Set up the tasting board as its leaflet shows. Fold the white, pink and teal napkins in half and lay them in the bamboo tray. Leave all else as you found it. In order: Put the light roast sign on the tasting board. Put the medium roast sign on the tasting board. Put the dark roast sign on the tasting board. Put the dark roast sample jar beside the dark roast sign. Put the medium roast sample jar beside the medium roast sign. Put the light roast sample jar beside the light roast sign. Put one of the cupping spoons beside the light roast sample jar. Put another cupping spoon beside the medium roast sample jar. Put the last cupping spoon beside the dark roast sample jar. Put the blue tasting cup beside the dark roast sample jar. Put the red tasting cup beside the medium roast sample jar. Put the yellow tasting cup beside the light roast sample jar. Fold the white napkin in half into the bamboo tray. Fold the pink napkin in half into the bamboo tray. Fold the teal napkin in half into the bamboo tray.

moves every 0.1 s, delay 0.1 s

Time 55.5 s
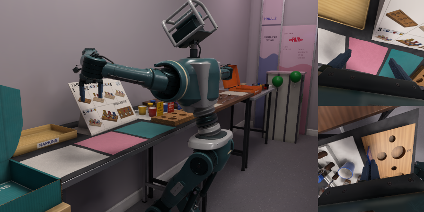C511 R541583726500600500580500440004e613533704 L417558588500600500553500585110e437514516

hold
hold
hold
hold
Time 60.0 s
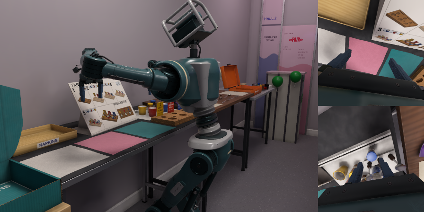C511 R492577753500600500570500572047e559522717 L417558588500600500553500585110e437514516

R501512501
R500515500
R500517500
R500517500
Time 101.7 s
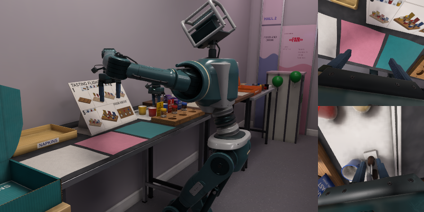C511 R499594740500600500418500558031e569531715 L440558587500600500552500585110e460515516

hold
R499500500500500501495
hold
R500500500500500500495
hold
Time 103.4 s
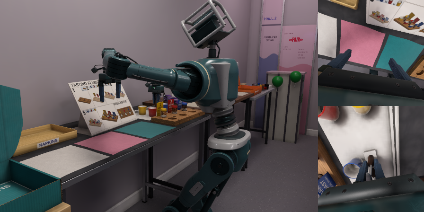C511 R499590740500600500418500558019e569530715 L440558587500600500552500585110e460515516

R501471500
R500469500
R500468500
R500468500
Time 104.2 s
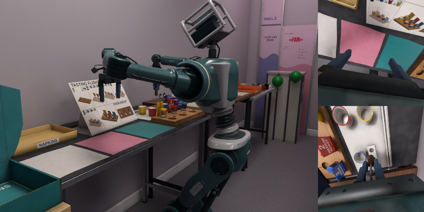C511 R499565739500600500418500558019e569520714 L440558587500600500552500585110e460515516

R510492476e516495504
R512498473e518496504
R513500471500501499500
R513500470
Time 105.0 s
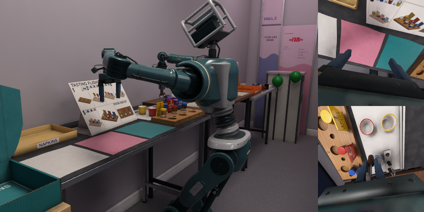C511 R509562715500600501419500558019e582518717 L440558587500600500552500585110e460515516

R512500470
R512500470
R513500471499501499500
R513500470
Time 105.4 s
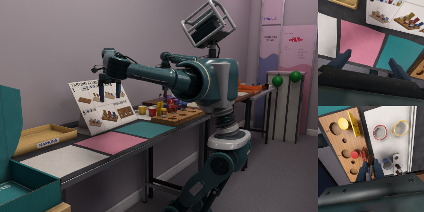C511 R514562702500600500419500559019e586518717 L440558587500600500552500585110e460515516

R512500470e504497500
R512500470500500500500e502494499
R513500470
R513500470500501500500
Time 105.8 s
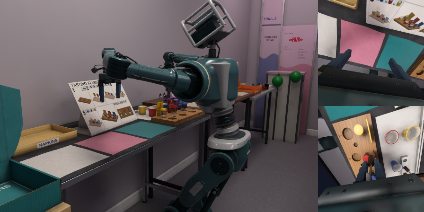C511 R519562689500600500419500559019e588517717 L440558587500600500552500585110e460515516

R513500471
R512501472
R511504474
R508512481
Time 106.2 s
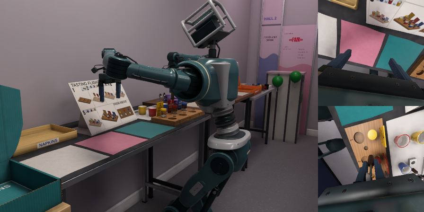C511 R524562677500600501420499560019e587516717 L440558587500600500552500585110e460514516

R505519488
R502526494
R501530498
R500531500
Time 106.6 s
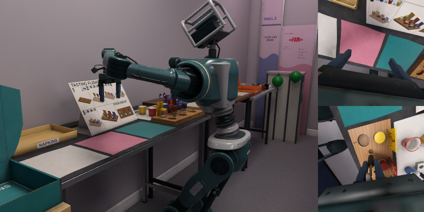C511 R526571671500600500420500560019e585518717 L440558587500600500552500585110e460514516

R500531501e500509501
R500525500
R500520500
R501514500
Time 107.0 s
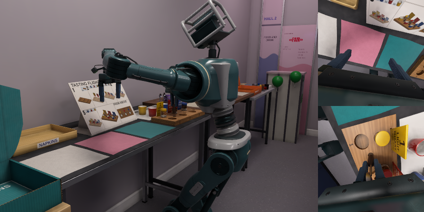C511 R526584671500600500420500560019e585523718 L440558587500600500552500585110e460515516

R500508500
R500503500
R500501500
hold
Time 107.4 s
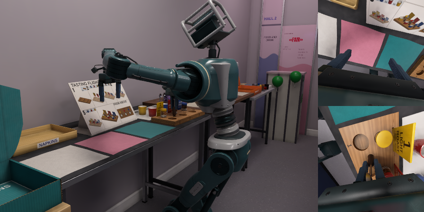C511 R526587671500600500420500560019e585525718 L440558587500600500552500585110e460515516

hold
R501500500
R501501500
R501502500
R501503500
R500503500
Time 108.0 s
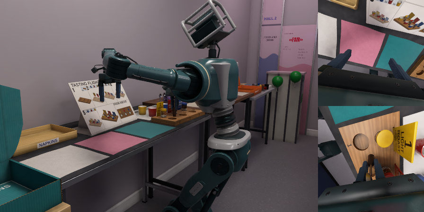C511 R527588671500600500420500560019e585525718 L440558587500600500552500585110e460515516

R500504500
R500504500
R500503500
hold
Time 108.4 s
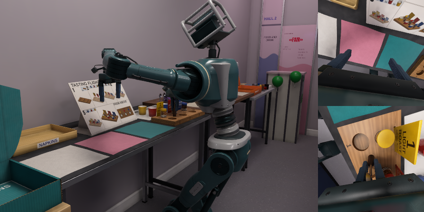C511 R527589671500600500420500560019e585526718 L440558587500600500552500585110e460515516

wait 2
R500501500
R500502500
R500504500
R500505500
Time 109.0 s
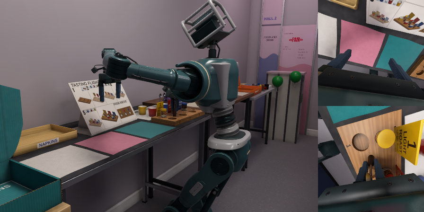C511 R527590671500600500420500560019e585526718 L440558587500600500552500585110e460515516

R500505500
R500505500
R500504500
R500503500
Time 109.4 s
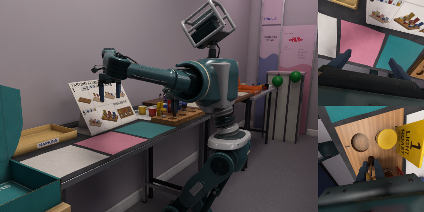C511 R527592671500600500420500560019e584527718 L440558587500600500552500585110e460515516

hold
hold
R500501500500500500515
hold
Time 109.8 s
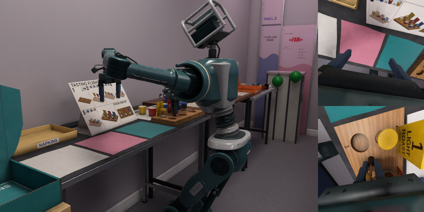C511 R527593671500600500420500560019e584527718 L440558587500600500552500585110e460515516

hold
hold
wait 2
R500497500
R500493500
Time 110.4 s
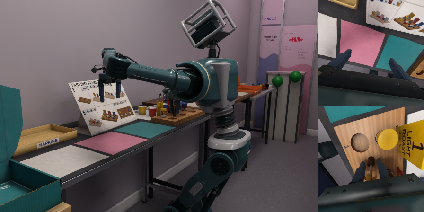C511 R527593671500600500420500560034e584528718 L440558587500600500552500585110e460515516

R500487501
R500481501
R500475500
R500471500
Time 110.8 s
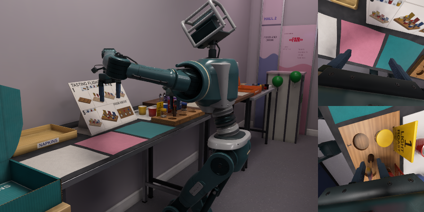C511 R527586671500600500420500560034e585526718 L440558587500600500552500585110e460515516

R500469500
R499467500e501483498
R499470503
R498475508
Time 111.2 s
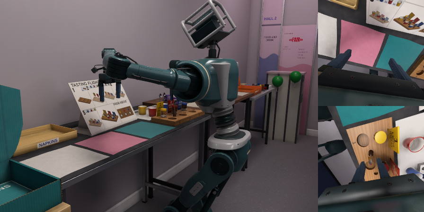C511 R527572671500600500420499560034e586520717 L440558587500600500552500585110e460515516

R495484517
R493493524
R492498529
R491500532
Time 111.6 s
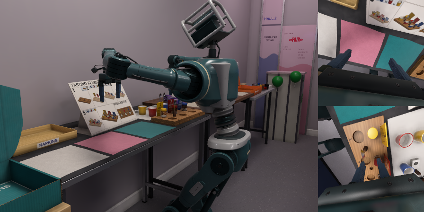C511 R525566680500600500420500560034e589518717 L440558587500600500552500585110e460515516

R490501533
R491501532500499500500
R491501532
R491501532
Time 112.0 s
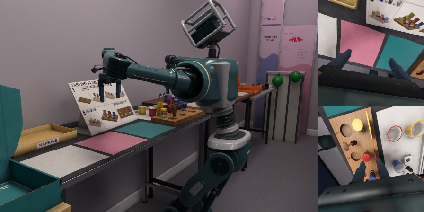C511 R521566694500600499419501559034e591520717 L440558587500600500552500585110e460515516

R491501532
R491500532
R490500532e497499500
R490501532e494496499
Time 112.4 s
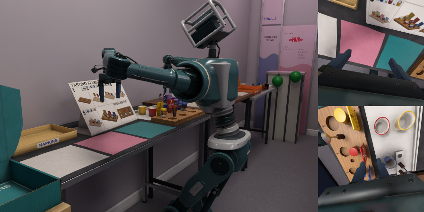C511 R517567708500600499419501559034e591521718 L440558587500600500552500585110e460515516

R491500532e494497499
R491500532501499500500e493502500
R491500533e489502500
R491501533e489499499
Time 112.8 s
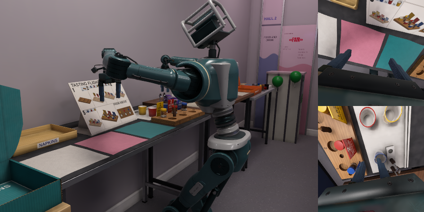C511 R513567722501600500419501558034e588520717 L440558587500600500552500585110e460515516

R491501532500500501500
R490500532
R491500532
R491501531501499500500
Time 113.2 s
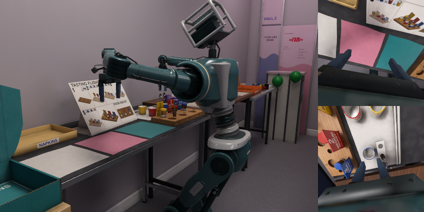C511 R510567737500600499419501558034e582520717 L440558587500600500552500585110e460515516

R491503530
R492506527
R494514520
R497522511
